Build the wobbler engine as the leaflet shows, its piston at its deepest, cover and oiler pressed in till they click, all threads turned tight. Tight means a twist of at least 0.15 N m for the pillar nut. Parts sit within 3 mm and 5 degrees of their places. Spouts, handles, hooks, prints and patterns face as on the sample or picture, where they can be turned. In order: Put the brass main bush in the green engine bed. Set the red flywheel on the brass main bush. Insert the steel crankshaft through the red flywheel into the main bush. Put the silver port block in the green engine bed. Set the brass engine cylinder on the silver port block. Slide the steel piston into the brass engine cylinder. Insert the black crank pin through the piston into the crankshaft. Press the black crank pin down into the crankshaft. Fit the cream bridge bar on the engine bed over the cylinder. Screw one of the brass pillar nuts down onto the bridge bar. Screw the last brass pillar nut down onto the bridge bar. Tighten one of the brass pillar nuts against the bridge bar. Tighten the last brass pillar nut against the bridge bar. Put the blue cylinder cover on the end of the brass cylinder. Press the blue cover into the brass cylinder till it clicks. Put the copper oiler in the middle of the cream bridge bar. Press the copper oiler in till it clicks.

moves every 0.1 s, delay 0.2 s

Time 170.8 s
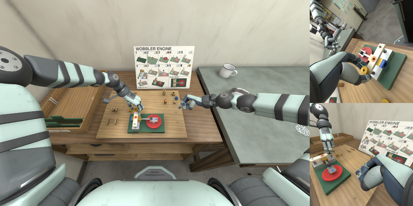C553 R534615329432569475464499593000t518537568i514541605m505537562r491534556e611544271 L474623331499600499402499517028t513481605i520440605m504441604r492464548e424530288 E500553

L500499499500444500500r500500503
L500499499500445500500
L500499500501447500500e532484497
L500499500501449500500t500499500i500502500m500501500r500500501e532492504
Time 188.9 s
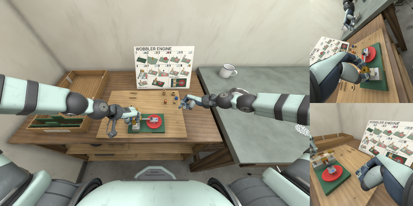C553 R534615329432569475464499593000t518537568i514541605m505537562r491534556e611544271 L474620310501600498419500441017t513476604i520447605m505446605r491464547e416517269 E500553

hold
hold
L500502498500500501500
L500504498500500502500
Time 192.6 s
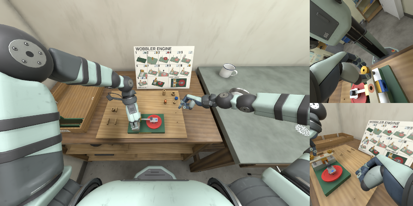C553 R534615329432569475464499593000t518537568i514541605m505537562r491534556e611544271 L474623310499600501464499593023t514479605i520443605m505443605r491464547e440524287 E500553

L500500499500446500500t499497500i499503500m500501500r501500504
L500500499500446500500t499494500i499506500m500504500
L500499499500445500500
L500499499500445500500t500495500i500506500m500505500r500500501e488493481
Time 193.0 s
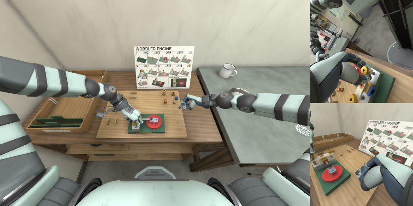C553 R534615329432569475464499593000t518537568i514541605m505537562r491534556e611544271 L474623310499600500404499527028t513481605i520440605m505440605r491466553e419524280 E500553

L500499499501449500500t500496500i500501500m500502500
L500499500501468499500t501500500i500502500m500501500
L500500500501492499500t501495499i500504499m500503499
L499500501500521500500t501490497i499506498m500506498r500500498
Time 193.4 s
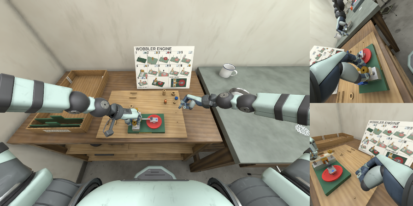C553 R534615329432569475464499593000t518537568i514541605m505537562r491534556e611544271 L474622310500600499414499450019t512476605i520445606m505443606r492466555e414520272 E500553

L498500501500543501500m500505498
L498500501500553500500t500489497r500500497
L498499500500555500500t499489496i499505498m500505498
L499499500500556500500t499488496i499507498m500506498r500500498
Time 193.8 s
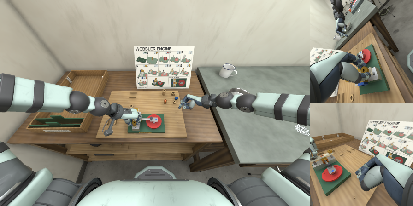C553 R534615329432569475464499593000t518537568i514541605m505537562r491534556e611544272 L474622310500600499408500460017t514476605i520447605m505444605r492466554e413522274 E500553

L500499500500556500500m500507497r500500498
L500499500500556500500r500500498
L501499500500557499500t498488496r500500498
L501499499500556500500r500500498
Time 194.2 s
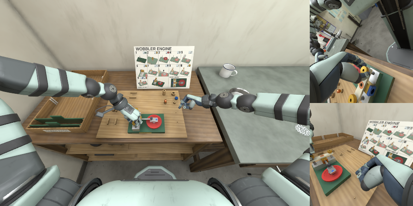C553 R534615329432569475464499593000t518537568i514541605m505537562r491534556e611544271 L474623310498600500412499548016t514474604i520446605m505444605r492466551e423525283 E500553

L501499499501555500500
L502499498500556500500r500499498
L502499498500552500500
L501499498500533500500
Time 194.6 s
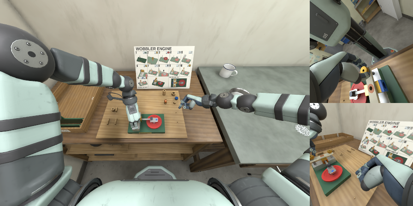C553 R534615329432569475464499593000t518537568i514541605m505537562r491534556e611544271 L474623310499600501475498597016t514474604i520447605m505444605r492466549e448524288 E500553

L501499498500513500500
Lm500505498r500499499
L500499497
hold
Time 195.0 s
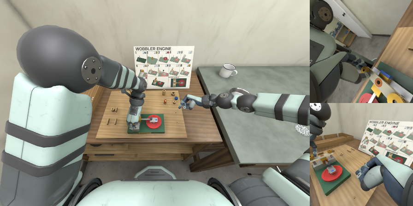C553 R534615329432569475464499593000t518537568i514541605m505537562r491534556e611544271 L474623310499600502525499597016t514475604i520447605m506445605r492465548e467524284 E500553

Lt498490497i499504499m500504499
Lt499497500i500501500m500501500
Lt500501500i500499500m500499500
hold
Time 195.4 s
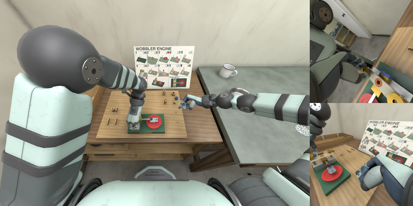C553 R534615329432569475464499593000t518537568i514541605m505537562r491534556e611544270 L474623309499600502525499597016t514475604i520447605m506445605r492464547e468524283 E500553

L500499498500496500500i500499500m500499500
L500500499500477500500t499500500i500499500m500498500
L499500499500457500500t499501500i500497500m500496500
L497500499500448499500t499502500i500496500m500497500
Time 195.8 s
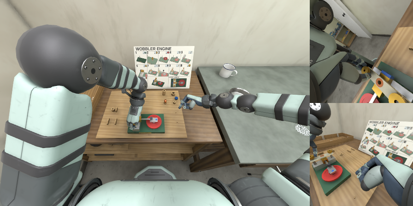C553 R534615329432569475464499593000t518537568i514541605m505537562r491534556e611544271 L474623309499600502523499597021t515478605i520445605m506444605r492464547e467524284 E500553

L496500499500446499500t500502499i500497500m500499500e428504503
L498499498500445500500i500497500r500501502e433504494
L500499498500445500500t499501500r500501504
L500499499500446500500m500499501r500501504
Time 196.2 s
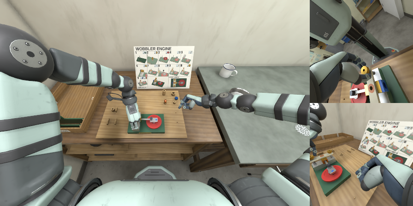C553 R534615329432569475464499593000t518537568i514541605m505537562r491534556e611544271 L474623309499600501454499589026t514480604i520442605m506440605r492464547e440524288 E500553

L500499499500445500500t499500501i500503500m500501501r500501507
L500500499500445500500t499496500i500506500m500505500
L499500499500445500500t500495500
L500499499501445500500t500495500i500506500m500506500
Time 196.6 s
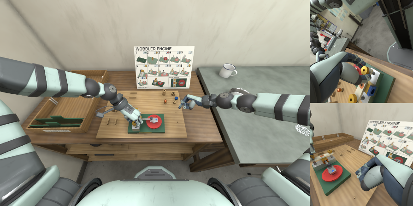C553 R534615329432569475464499593000t518537568i514541605m505537562r491534556e611544271 L474623310499600499404499527028t513481604i520441605m506440606r492466552e418525280 E500553

L500499499501449500500t500496500i499506500m499501500
L500499500500468500500t500496500i499501500
L499500501500492500500t500496499i499503499m499505498
L498500501501520500500t501491497i499505498m500508497r500500498
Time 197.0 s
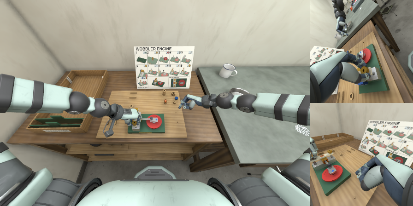C553 R534615329432569475464499593000t518537568i514541605m505537562r491534556e611544271 L474623309500600499413500450018t513476605i521447606m506443606r492466556e414521272 E500553

L498500501501543500500t501488496i499507498m500508497
L497500501500553500500t500487495m500508497r500500497
L498499501500556500500t499488496
L499499501500556500500t498489496i499508497r500500498
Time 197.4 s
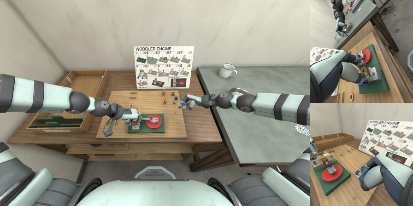C553 R534615329432569475464499593000t518537568i514541605m505537562r491534556e611544272 L474623310500600499405499468016t514475604i520448605m505445605r492466554e413522274 E500553

L499499501500556500500r500500498
L500499500500556499500
L500499500500557499500t498489497i498506498r500500498
L501499500500557500500
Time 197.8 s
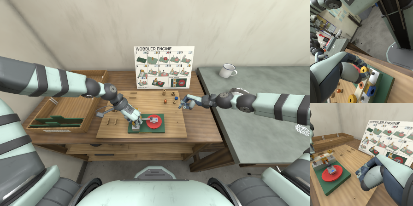C553 R534615329432569475464499593000t518537568i514541605m505537562r491534556e611544271 L474623310498600500412499547015t514474604i521448605m505444605r492466552e423525283 E500553

L501499500500556500500t498488496r500500498
L502498499500556500500
L502498499500553500500
L502499498500534500500t497487496m500506498r500499499
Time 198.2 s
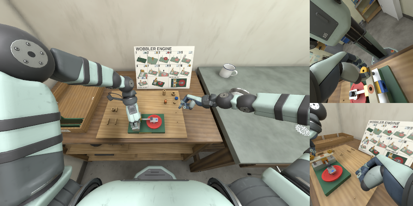C553 R534615329432569475464499593000t518537568i514541605m505537562r491534556e611544271 L474623309498600501474499597015t514475604i520448605m505445605r492466550e448524288 E500553

L501498498500514500500
hold
L501499498t496487496r499499499
Lt497490497i499504498m500505498r500499499
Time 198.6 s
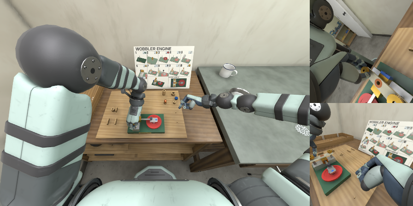C553 R534615329432569475464499593000t518537568i514541605m505537562r491534556e611544271 L474623310498600502524498597016t514475604i520448605m505445605r492465548e468524283 E500553

Lt500497499i500501499m500502499r501500500
Lt501500500i500499500m500499500r501501501
Lt500501500r500501501
L501499498499497499500i500499500m500499500
L500499498500479499500t499501500i500499500m500499500
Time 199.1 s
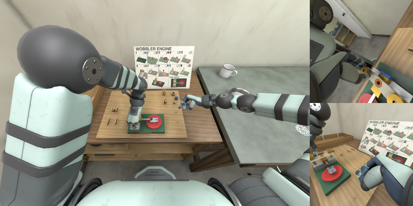C553 R534615329432569475464499593000t518537568i514541605m505537562r491534556e611544271 L474623310498600502524498597018t515476604i520447605m505445605r492465548e468524283 E500553

L499500499500458499500t499502500i500497500m500497500e436502517
L497500500500447499500t499504500i499496500m500496500
L496500499500445499500i499496500
L498499498500445500500t500501500i500497500r500500502
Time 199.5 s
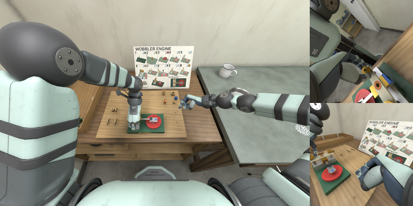C553 R533615329432569475464499593000t518537568i514541605m505537562r491534556e610544271 L474623310498600502503498600021t514479605i520445605m505443606r492465548e454524287 E500553

L500499498500445500500t499500500r500501504
L501499499500446499500r500501505
L500499499500446499500t499498500i500501500m500502500r500500505
L499499499500445500500t499495500i500505500m500506500
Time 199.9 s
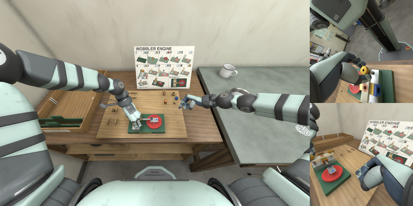C553 R534615329432569475464499593000t518537568i514541605m505537562r491534556e611544271 L474623310498600500422498562028t514481604i520441605m505440606r492466550e427525285 E500553

L500500499500445500500
L501500499500446500500t500495500i500505500m500506500e488494483
L500499499500449500500t500496500i500505500m500500499
L499499500501468500500t501500500i500501500m500502499
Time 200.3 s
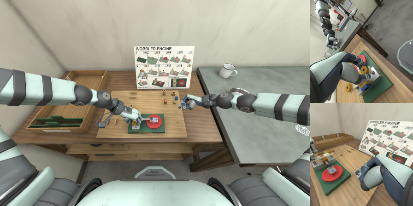C553 R534615329432569475464499593000t518537568i514541605m505537562r491534556e611544271 L474623310499600499400499496023t513478604i520443605m505443606r492466555e413524275 E500553

L499499501501492500500t501496499i499502499m499506498
L499500501500520500500t501491497i499504498m499509497r500500497
L498500500500543500500m500507498
L498500500500553500500t500490497i500504499
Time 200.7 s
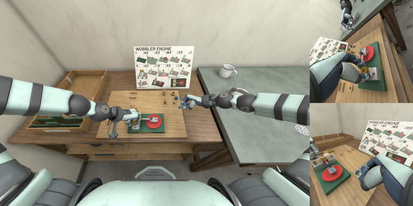C553 R534615329432569475464499593000t518537568i514541605m505537562r491534556e611544271 L474622310500600499418500443019t513477605i520446605m505444606r492466555e413521272 E500553

L498500500500555500500t499490497i499505499m500506498r500500498
L499499499500556500500t498489497i499507498m500508497r500500498
L499499499500555500500t498488497r500500498
L499499499500555500500t498488496i499508498m500509497r500500498
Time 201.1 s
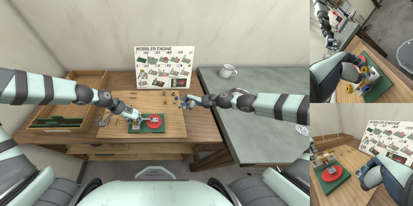C553 R534615329432569475464499593000t518537568i514541605m505537562r491534556e611544271 L474623310499600499400499510017t514475604i520446605m505445606r492466552e415525278 E500553

L500499499500555500500t499487496i499507498r500500498
L500499499500555500500r500500498
L500499499500555500500
L501499498500555500500
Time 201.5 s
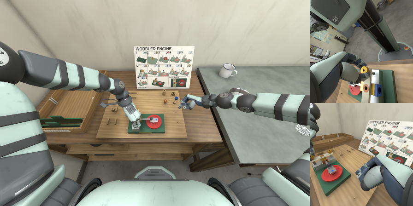C553 R534615329432569475464499593000t518537568i514541605m505537562r491534556e611544271 L474623310499600500439499580016t513475604i520447605m506445606r492466549e433525287 E500553

L501499498500551500500r499499499
L500499498500532500500
L500499498501512500500
hold
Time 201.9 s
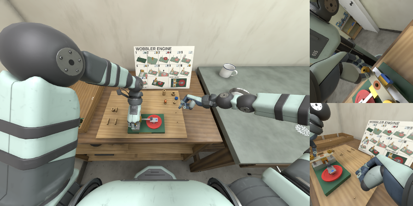C553 R534615329432569475464499593000t518537568i514541605m505537562r491534556e611544271 L474623309499600501515499599016t513476604i520447605m506446606r492465548e463524285 E500553

hold
Lt498490497i499504499m500505498r500499500
Lt499496499i500501499m500502499
Lt500501500i500499500m500499500r500501500
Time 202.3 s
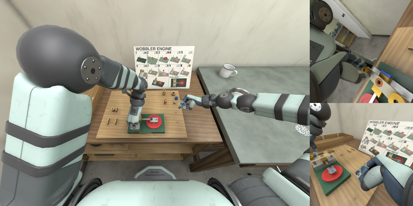C553 R534615329432569475464499593000t518537568i514541605m505537562r491534556e611544271 L474623309499600502526499597016t514476604i520447605m506446606r491465547e468524284 E500553

L500499498500496500500r500501500
L499500499500477499500i500499500m500499500
L498500499500457499500t500501500i500499500m500499500
L496500500500447499500t500502500i500497500m500497500e425505513
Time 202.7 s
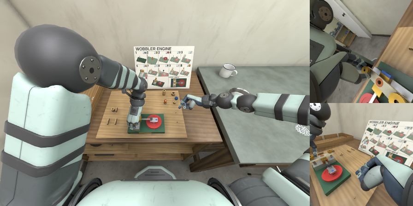C553 R534615329432569475464499593000t518537568i514541605m505537562r491534556e611544271 L474623309499600502525499597019t514477605i520446605m506445606r491465547e467524284 E500553

L496500499500445500500t500504500i500495500m500495500r500500502e427506503
L498500498500446500500t499503500r500501505
L500499498500445500500
L500499498500445500500r500501505
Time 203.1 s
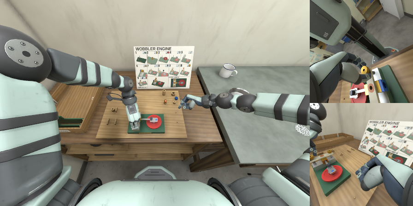C553 R534615329432569475464499593000t518537568i514541605m505537562r491534556e611544271 L474623310499600501463499593023t514479605i521443605m506443606r491465547e438525288 E500553

L500499499500445500500t499497500i499501501m500503500r501500504
L500499499500445499500t499494500i499504501m500506500
L500500499500445499500i499505500m500506500
L500500499500445500500t500495500i500507500m500506500
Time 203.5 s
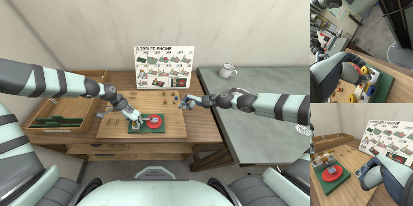C553 R534615329432569475464499593000t518537568i514541605m505537562r491534556e611544271 L474623310499600500404499527029t513481605i520440605m506440606r491466554e417525280 E500553

L500499500500449500500t500495500i500507499m500501499
L500499500501468500500t500497500i500502500e506492495
L499499500501492500500t501494499i499503499m499506498
L499500500500521500500t502490496i499504498m499508497r500500497
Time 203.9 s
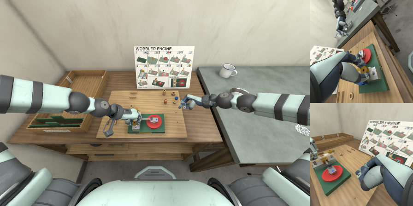C553 R534615329432569475464499593000t518537568i514541605m505537562r491534556e611544271 L474623310501600499414500450019t512476605i520446606m506443607r492466555e412522272 E500553

L498500500500543500500t503489496i499505498
L498500500500553500500m500506498
L499499500500555500500t500490497r499500498
L499499499500555500500t498489497i499508498m500507498r499500498
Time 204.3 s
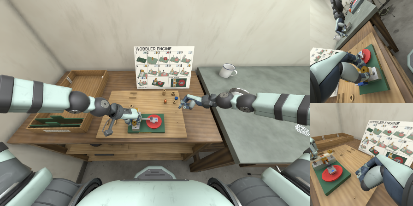C553 R534615329432569475464499593000t518537568i514541605m505537562r491534556e611544271 L474623310500600499405500470017t514475604i520446605m505445605r492466553e411524274 E500553

L500499499500556500500t498488497r500500498
L500499499500555500500t498489497i499507498r500500498
L500499499500555500500t499491497i499505498m500506498r500499498
L500499498501555500500r500499498
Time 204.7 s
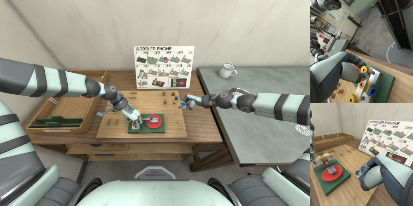C553 R534615329432569475464499593000t518537568i514541605m505537562r491534556e611544271 L474623310499600500413499549016t514475604i520446605m505445606r491466551e421526283 E500553

L500499498501555500500t499490497i499505499r500499498
L500499498500555501500m500505498r500499498
L501499498500551501500
L500498498500532500500
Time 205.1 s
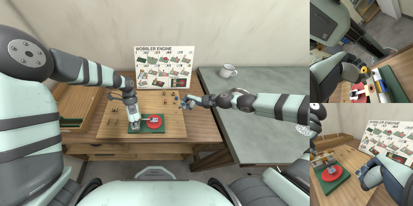C553 R534615329432569475464499593000t518537568i514541605m505537562r491534556e611544271 L474623309499600502477498597017t513476604i520446605m505446606r491465548e447524288 E500553

Lt498487496i499506498
L499499498t497486496i499507498m500505499
Lt497485495m500506498
L500499498500500500500t499489497i499505499m500504499
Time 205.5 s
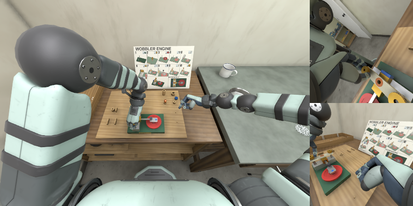C553 R534615329432569475464499593000t518537568i514541605m505537562r491534556e610544271 L474623310498600502526499597017t514476604i520446606m505446605r491464547e467524284 E500553

Lt500496499i500502499m500502499
Lt501500500i500499500m500500499
Lt501501500m500499500
L499499498501495499500t500501500i500499500m500499500
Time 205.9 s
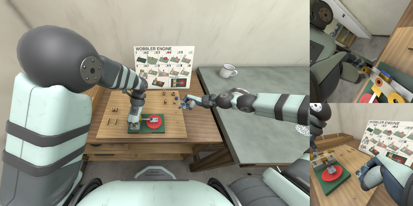C553 R534615329432569475464499593000t518537568i514541605m505537562r491534556e611544271 L474623309498600501526499597017t513476604i520446606m505446606r491464547e468524284 E500553

L499500499501477499500t500501500i500499500m500498500
L498500499500457500500t500502500i500497500m500497500
L496500500500446500500t499504500i499494500m500495500r500501502e423506514
L496500500500445499500t499504500i500496500r500502505
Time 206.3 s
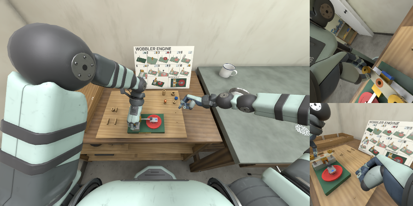C553 R534615329432569475464499593000t518537568i514541605m505537562r491534556e611544271 L474623309499600502520498598021t514478605i520445606m505445605r491464547e461524286 E500553

L498500498500445499500t499502500r500502506
L500499497500445500500
L500499498500445500500r500500504
L500499499500445500500t500497500i500503500m500502500
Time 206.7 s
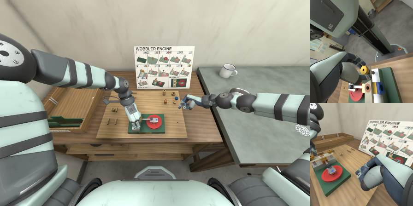C553 R534615329432569475464499593000t518537568i514541605m505537562r491534556e612544271 L474623310499600501437499578029t513482605i520440606m505440605r491466551e432526287 E500553

L500499499500445500500t500494500i500506500m500505500
L500500499500445500500t500494500i500506500m500505500
L500500499500446500500t500495500i500506500m500505500
L500499500501448500500t500495500i500501500m500501500
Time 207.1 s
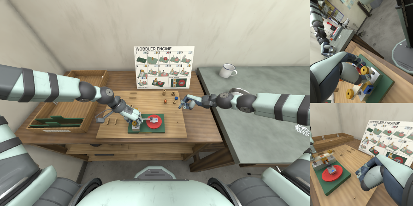C553 R534615329432569475464499593000t518537568i514541605m505537562r491534556e611544271 L474623310499600499400499506025t513480605i520442606m505441606r491466555e413526277 E500553

L500499500501467499500t500497500
L500499500501491499500t501495498i499505498m500504498
L499500501500521500500t501491497i499507498m500507497r500500498
L498500501500543500500m500506498
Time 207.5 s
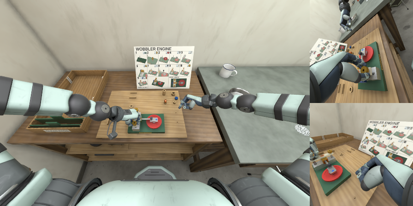C553 R534615329432569475464499593000t518537568i514541605m505537562r491534556e611544272 L474623310501600499418500443019t512476605i521445606m505443606r491466555e412522272 E500553

L498499500500553500500t500490497r500500497
L498499500501556500500t499489496i499506498m500505498
L499499500501556500500t499488497i498507498m500507498r500500498
L500499500500556500500t499487496i498508498m500508497r500500498
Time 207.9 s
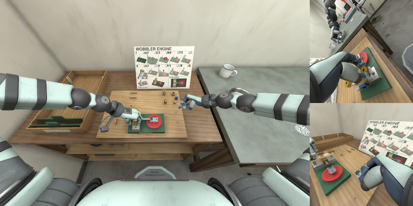C553 R534615329432569475464499593000t518537568i514541605m505537562r491534556e611544271 L474623310500600499401500488016t514475604i521447605m505444605r491466553e411525276 E500553

L500499500500556500500r500500498
L500499500500556500500m500507497r500500498
L501499499500556500500t498487496r500499498
L501499499500556501500
